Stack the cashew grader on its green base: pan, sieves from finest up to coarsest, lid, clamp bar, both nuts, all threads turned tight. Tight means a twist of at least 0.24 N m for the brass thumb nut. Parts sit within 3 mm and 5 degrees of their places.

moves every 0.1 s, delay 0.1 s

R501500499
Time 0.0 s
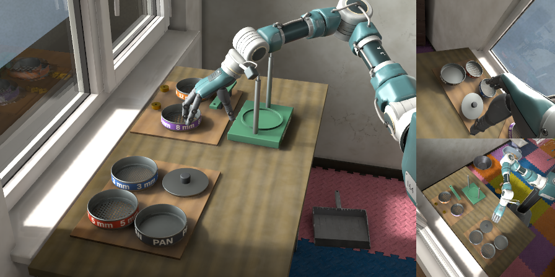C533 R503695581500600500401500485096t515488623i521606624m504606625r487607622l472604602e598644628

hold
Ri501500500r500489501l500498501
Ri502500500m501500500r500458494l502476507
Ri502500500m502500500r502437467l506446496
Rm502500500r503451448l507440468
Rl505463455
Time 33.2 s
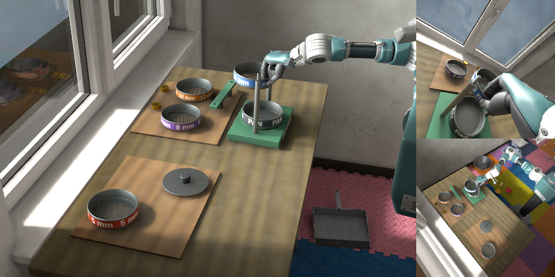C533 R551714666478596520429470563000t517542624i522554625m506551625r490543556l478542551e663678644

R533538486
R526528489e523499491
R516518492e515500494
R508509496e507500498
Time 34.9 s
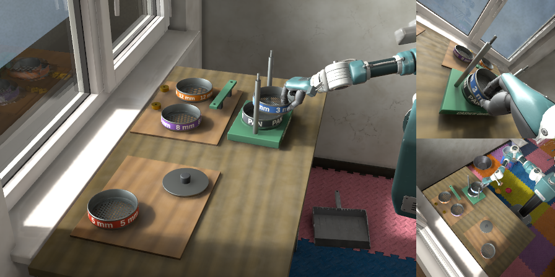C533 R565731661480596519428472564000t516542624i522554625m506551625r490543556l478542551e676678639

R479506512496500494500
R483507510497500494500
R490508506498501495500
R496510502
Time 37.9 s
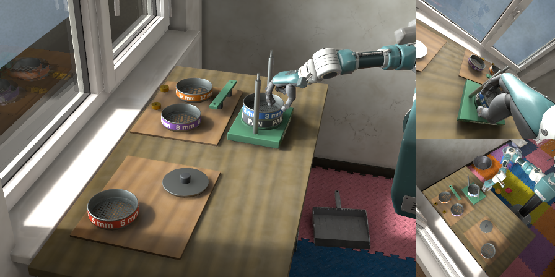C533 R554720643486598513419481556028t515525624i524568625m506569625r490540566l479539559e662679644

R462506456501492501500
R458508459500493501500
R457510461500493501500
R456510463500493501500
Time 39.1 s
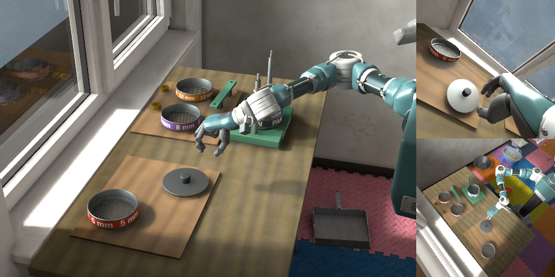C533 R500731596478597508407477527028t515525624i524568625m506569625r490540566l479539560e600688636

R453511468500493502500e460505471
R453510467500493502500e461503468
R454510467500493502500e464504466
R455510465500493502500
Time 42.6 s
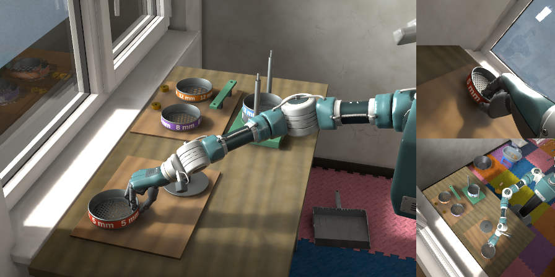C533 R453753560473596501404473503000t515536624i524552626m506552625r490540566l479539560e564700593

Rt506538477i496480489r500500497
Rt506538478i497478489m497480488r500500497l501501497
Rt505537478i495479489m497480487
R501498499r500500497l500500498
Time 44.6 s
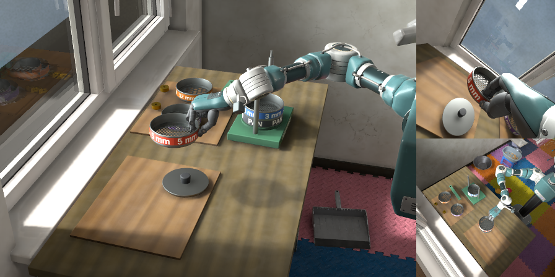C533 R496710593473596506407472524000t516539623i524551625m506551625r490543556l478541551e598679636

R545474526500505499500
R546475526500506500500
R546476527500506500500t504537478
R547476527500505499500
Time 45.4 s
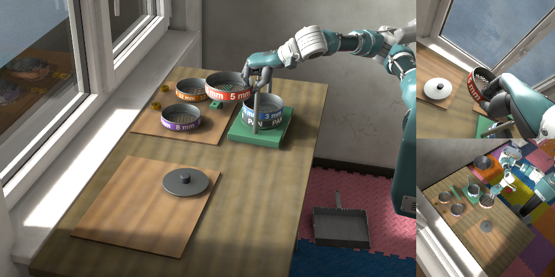C533 R534690617474596510411472537000t516539623i524551625m506551625r490543556l478541551e636672647

R549483526500506499500
R549485526500505500500
R550489527500505500500
R550493528500505500500
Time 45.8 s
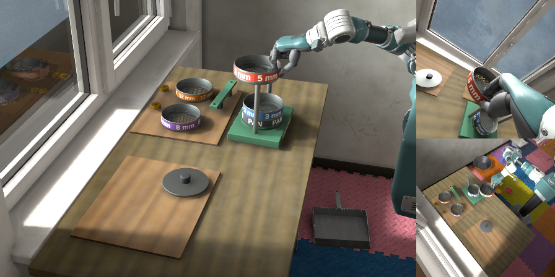C533 R554683629475596512415473544000t516539623i524551625m506551625r490543556l478541551e657673645

R548500530500506499500
R544507531500506499500e548512479
R535518531501505500500t503537478
R525528530501504500500
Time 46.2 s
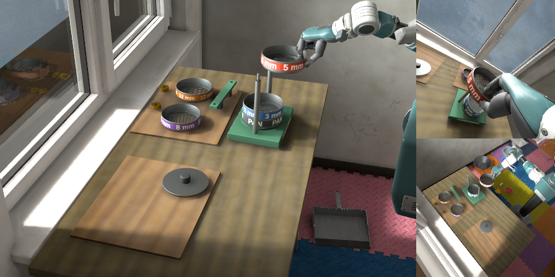C533 R574682642477596514418473551000t516539623i524551625m506551625r490543556l478541551e679677638

R513539528500505500500
R503546526500505500500
R493550523501505500500
R486551520501505500500
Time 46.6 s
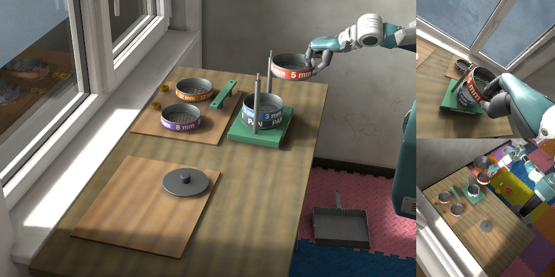C533 R580697654478596515422473556000t515539623i524551625m506551625r490543556l478541551e690679631

R481550517500505500500
R480547515500505500500
R483535511501504500500
R488522506501503500500
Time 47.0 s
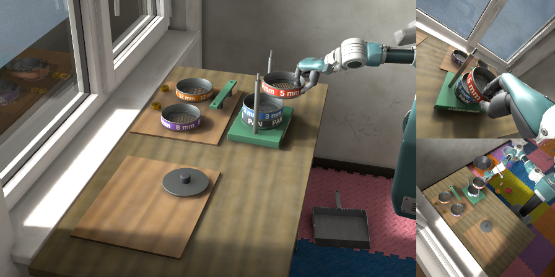C533 R574717662479596517426473562000t515539623i524551625m506551625r490543556l478541551e685678634

R494510502
hold
hold
hold
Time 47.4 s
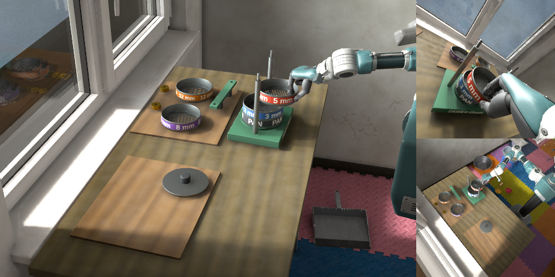C533 R570723664480596518428473564000t515539623i524551625m506551625r490543556l478541551e681678637

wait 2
R499500498
hold
Rt502537479
hold
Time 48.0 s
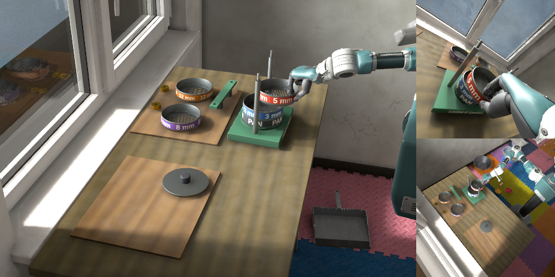C533 R570723664480596518428473564000t515539623i524551625m506551625r490543556l478541551e681678637

hold
R496501501500500499500
R490502503499500498500
R480504506499500496500
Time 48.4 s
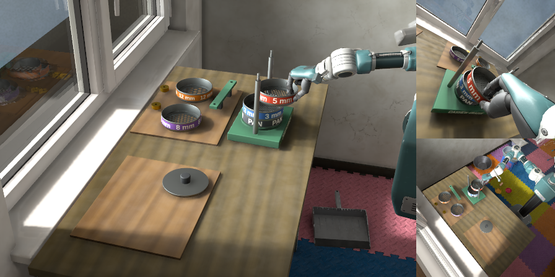C533 R569723664481597517427474564000t515539623i524551625m506551625r490543556l478541551e680678637

R475506508498501495500
R477509508498501495500
R485510506
R493511502500500498500
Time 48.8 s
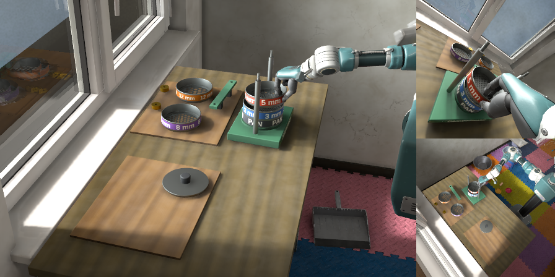C533 R560726668487598515426481565000t515539623i524551625m506551625r490543556l478541551e669679642

R498512500
R500511499
R501508499
R500505498
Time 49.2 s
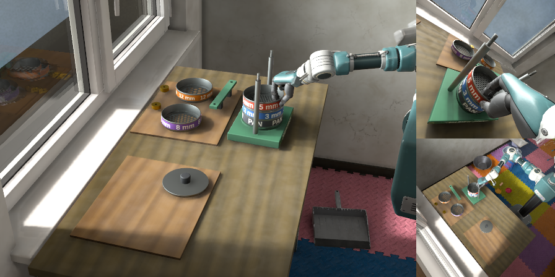C533 R559731668489598515426482565000t515539623i524551625m506551625r490543556l478541551e666680643

hold
hold
hold
R501500501
R501500502
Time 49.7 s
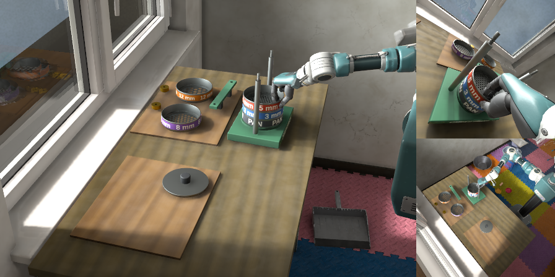C533 R559732668488598515426481565000t515539623i524551625m506551625r490543556l478541551e666680643

hold
R501500500
hold
hold
hold
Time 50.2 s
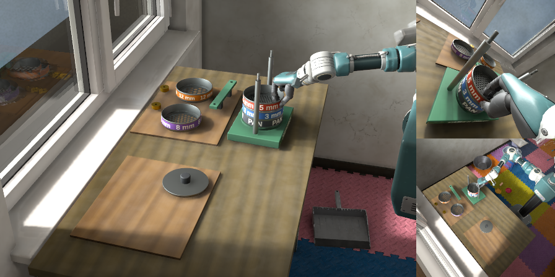C533 R560732669488598515426481565000t515539623i524551625m506551625r490543556l478541551e666680643

Rt501520492i497490496m499489494
Rt500501500i500499500m500499500
R500500499501500501500t500499500i500501500m500501500
Rt500499500i500502500m500502500
R500499498t500499499i500502499m500502499
Rt500499499i500503499m500502499
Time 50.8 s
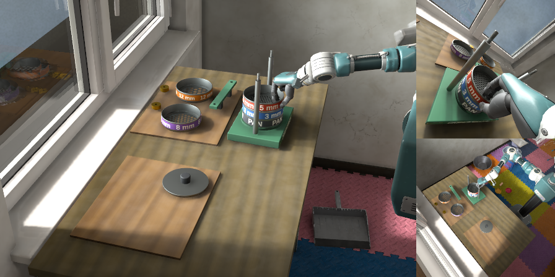C533 R560732669488598516426480565003t514535624i524553625m506553626r490543556l478541551e667680643

Rt500492500i500510500m500510500r500498504l500499503
R500498499t500488501i500514501m500515501r500499504
R500493499t501491501i500512501r500498507l501498506
R500487499499500499500t501496500m500506500l500499504
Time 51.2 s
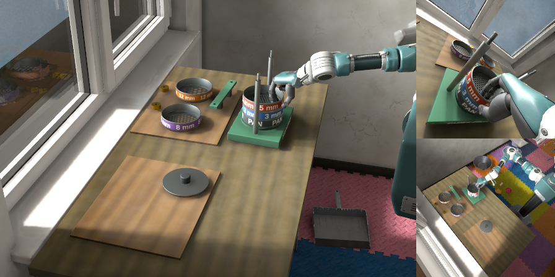C533 R559731669488598516426480565023t514527624i524565625m506565626r490542559l478540553e667680643

R499478500r500500503l500500502
R496470502500501500500r500500502l500500502
R487468507501502501500r500500502
R476472513501502501500
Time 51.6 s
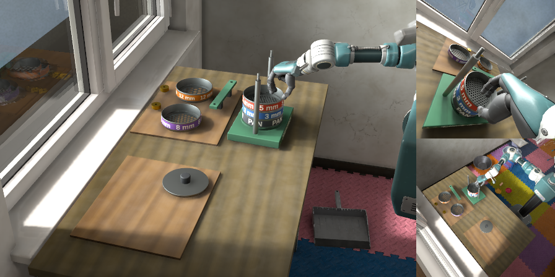C533 R558721670488598515427481565029t515525624i524568626m506569625r490541564l478539558e666679643

R463478517500502501500r500500502l501500501
R455483517500503501500l501500501
R450489513501503502500
R448493508502503502500
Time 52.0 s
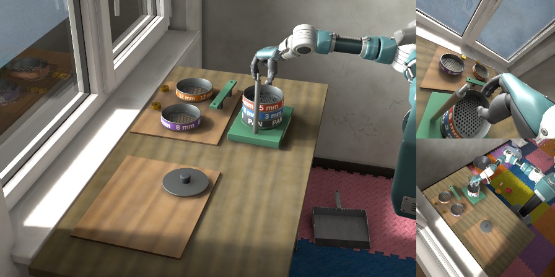C533 R542712677487598515429480568029t515525624i524568626m506569625r490541566l479539559e651679646

R447500501502503502500e448496501
R446505495502503502500e447496498
R448510489502503502500e449499494
R450516485501503502500
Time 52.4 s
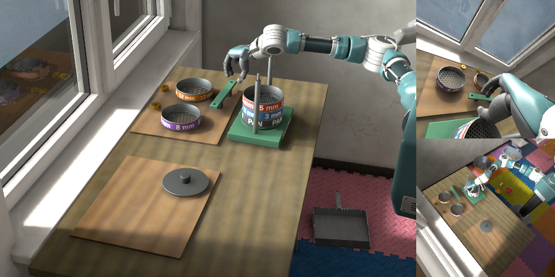C533 R520712677486597517433477570029t515525624i524568626m506569625r490541566l479539559e629679646

R453521482501503502500
R457527480501503502500
R462533483502503502500
R466537489502503502500
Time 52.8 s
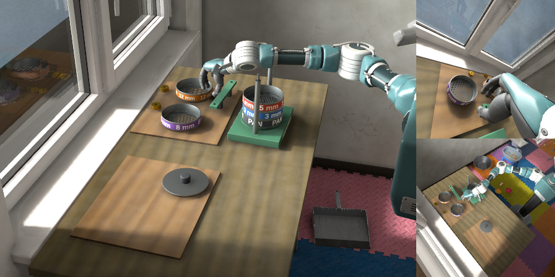C533 R501721670484597519436476573029t515525624i524569626m506569625r490541566l479539559e610682641

R472540497
R477538503501502501500
R486529506501502501500e480511487
R492518505
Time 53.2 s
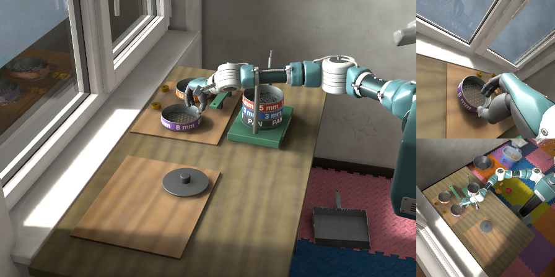C533 R489737670484597521439474575029t515525624i524569626m506569625r490541566l479539559e597689634

R497508503
hold
hold
hold
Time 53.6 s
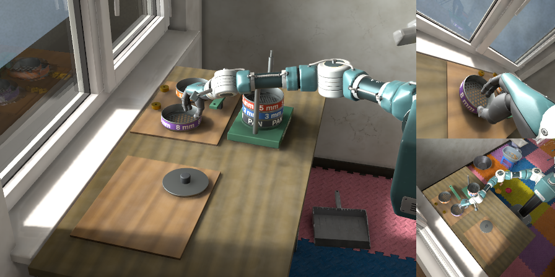C533 R488741671483596521440473575029t515525624i524569626m506569625r490541566l479539559e593691632

hold
R501505499t500501501i500497500m500497500
R501511498500501501500t500504501i500494500m500495500
R501521498t500504500m500495500
R501527499500500500500t500506500i500494500m500495500
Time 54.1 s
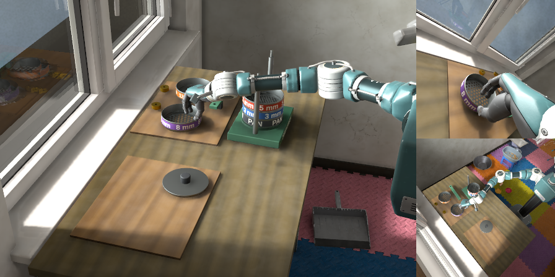C533 R488744671483596521440473576023t515527625i524564626m506565625r490541566l479539559e593692632

R501525499t500505500i500494500m500495500
R500517498t500505500i500494500m500495500
R500507498t500505500i500494500m500495500
R501503499t500505500i500494500m500495500
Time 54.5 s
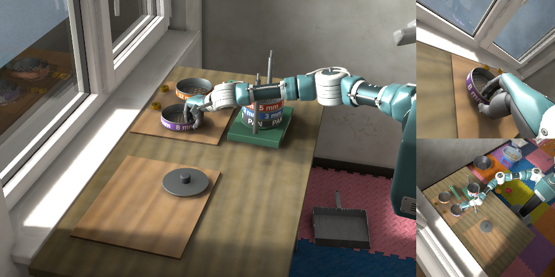C533 R488753671483596521440473575010t515533625i524557626m506559626r490541566l479539559e592697630

Rt500505500i500494500m500494500
Rt499505500m500494500
Rt500502499i499497499m500499499
Rt502518493i497490496m499494496r500500498l500500499
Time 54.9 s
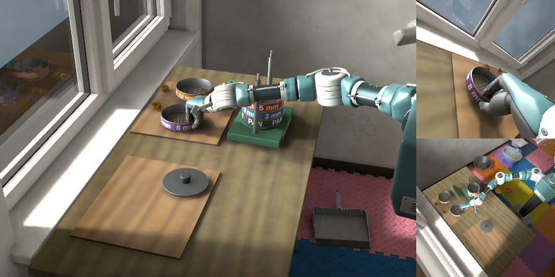C533 R488753671483596521440473575001t515537625i525553626m506553626r490541566l479539559e592697630

Rt504533483i495483492m498486491r500500497l500500497
Rt506541475i494479488m498480487
Rt506539476r500500497l501500497
Rt506539477i495478488m495480487r500500497
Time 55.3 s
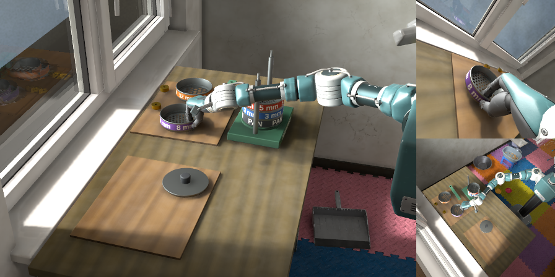C533 R488753671483596521440473576000t515541623i522551625m508553625r490541563l479539557e592697630

Rm497479487r500500497l501501498
Ri494478489r500500497l500500498
R500498499
R500492499r500501497l500500498
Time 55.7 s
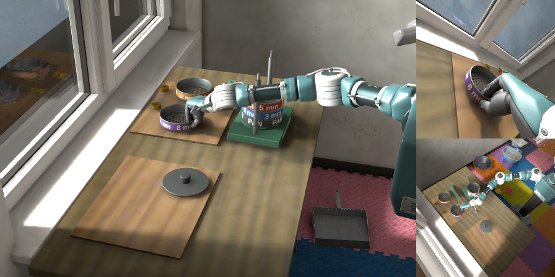C533 R488753671483596521440473576000t515541623i524551626m506553625r490540560l479540554e592697630

R501483499
R504468499e507482509
R507455499500499500500r499501498l500501499
R512446499500498500500
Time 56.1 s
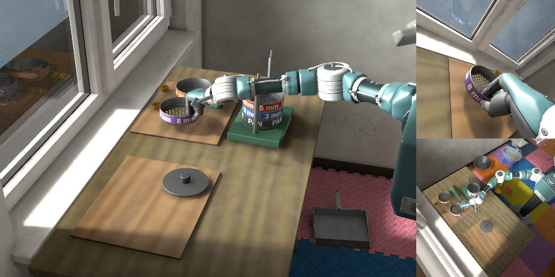C533 R489744671483596521440473575000t515540623i524551626m506553625r490541557l479540552e594694631

R517446500500498500500
R523447500500498500500t507538477r500501499l500501499
R527450500500498500500e531477515
R532452499500498500500
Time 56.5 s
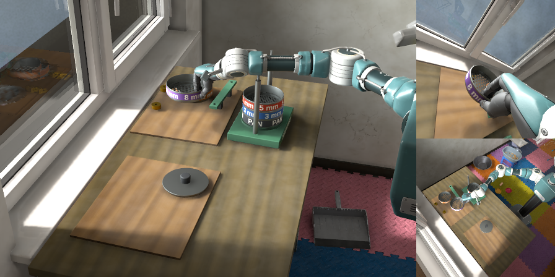C533 R496722672482596520438473574000t515540623i524551626m506553625r490543556l478541551e603684638

R536455499500498500500
R540458499500498500500
R542461499500498500500
R545463498500498500500
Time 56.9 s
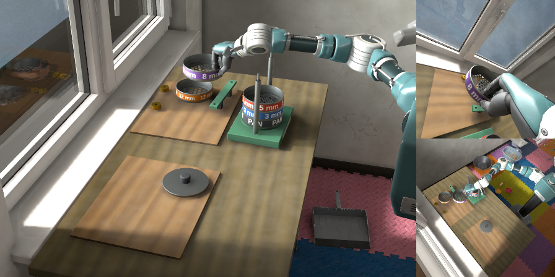C533 R512703672482596520436473572000t515540623i524551626m506553625r490543556l478542550e617677644

R547466497500498500500
R549469497500498500500
R551472496500498500500e546493501
R553476495499498499500
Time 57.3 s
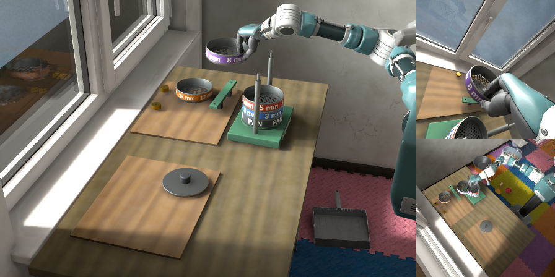C533 R531690671481596520434472570000t515540623i524551626m506553625r490543556l478542550e635674647

R554480493499498499500
R555486492500498500500
R555491491500498500500
R553500491500498500500
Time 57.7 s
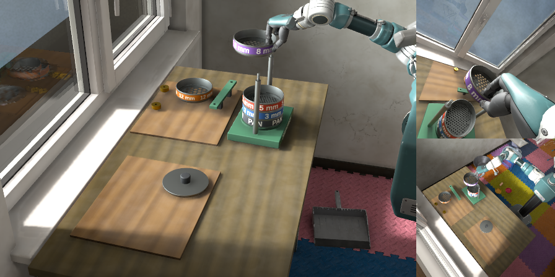C533 R554682669480596519432472568000t515540623i524551626m506553625r490543556l478542550e655674646

R547508490500498500500
R538520490
R528529492500498499500
R517540494
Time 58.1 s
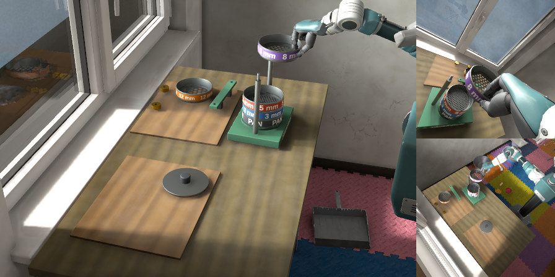C533 R572687666480596519430472566000t515540623i524551626m506553625r490543556l478542550e674678640

R508548496499498500500
R499552499
R494549501500498500500
R492538501
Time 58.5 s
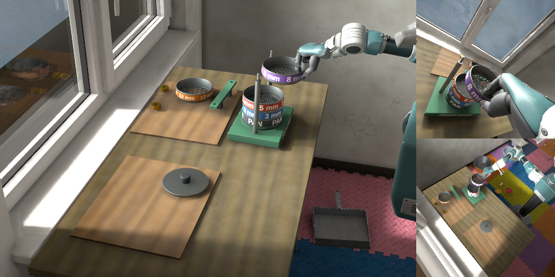C533 R574707665480596518429473565000t515540623i524551626m506553625r490543556l478542550e684680635

R494525501
R497511500
hold
R500500499
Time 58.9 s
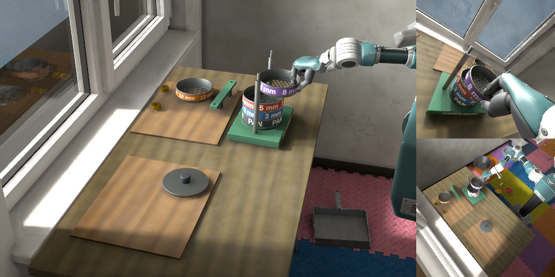C533 R572716666480596518428473564000t515540623i524551626m506553625r490543556l478542550e683680636

hold
R499500499
R495501500499500499500
R489502503498500498500
R479505506497500496500
R474507508497500495500
